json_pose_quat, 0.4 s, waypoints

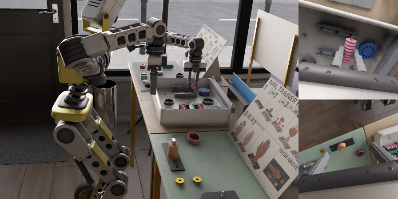R 295 -360 265, 0 0 -100, 0 100 0, 110. L 511 113 85, 0 0 -100, 100 9 0, 25. Base. Camera 260 -1531 740, 2 91 -42, 100 0 4
{"right": {"position": [0.295, -0.360, 0.265], "rotation": [0.000, 0.000, -1.000, 0.001], "gripper": 0.110}, "left": {"position": [0.511, 0.113, 0.085], "rotation": [0.003, -0.674, -0.739, 0.000], "gripper": 0.025}, "base": [0.000, 0.000, 0.000]}

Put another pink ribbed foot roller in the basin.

{"left": {"position": [0.511, 0.111, 0.068], "rotation": [-0.001, -0.675, -0.738, 0.000], "gripper": 0.016}}
